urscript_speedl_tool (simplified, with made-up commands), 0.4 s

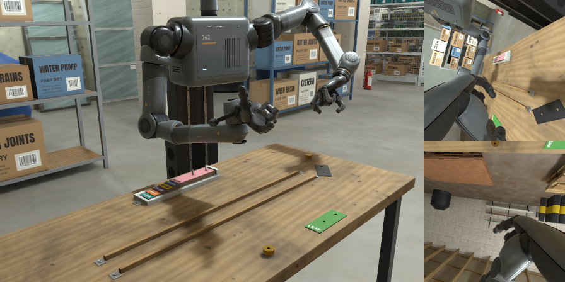R 108 186 915, -5 -64 -76, 61 59 -53, 71, tips 17 -13 122, 29 105 124, 6 44 75, -13 40 67. L 426 307 1384, 5 84 -54, 97 9 23, 36, tips 17 -10 113, 27 -82 114, 6 -44 74, -13 -40 66. Base. Camera 525, -1 28 96, 100 2 0

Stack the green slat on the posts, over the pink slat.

right: speedl(in_tool([-0.043, 0.269, -0.126, -0.45, 1.55, 1.20]), a=5)
right: rq_move(66)
right: set_thumb([0.000, 0.000, 0.000])
right: set_index([0.000, 0.000, 0.000])
right: set_middle([0.000, 0.000, 0.000])
right: set_ring([0.000, 0.000, 0.000])
left: speedl(in_tool([0.000, 0.000, 0.000, 0.00, 0.00, 0.00]), a=5)
left: rq_move(157)
left: set_thumb([0.000, 0.000, 0.000])
left: set_index([0.000, 0.000, 0.000])
left: set_middle([0.000, 0.000, 0.000])
left: set_ring([0.000, 0.000, 0.000])
set_base([0.000, 0.000, 0.000])
